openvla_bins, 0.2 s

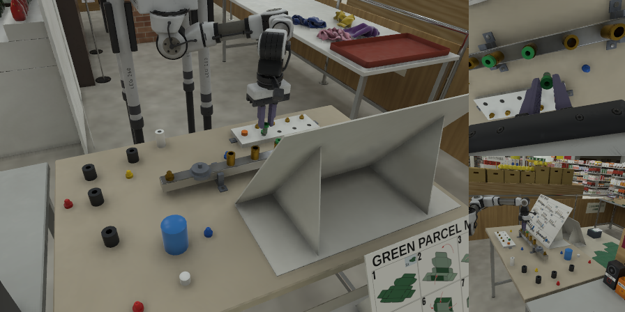R 91 -97 969, -1 79 61, -92 23 -32, 20. Base. Camera 1482, 2 -80 -60

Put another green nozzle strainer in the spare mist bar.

115 141 105 128 129 128 24 128 128 128
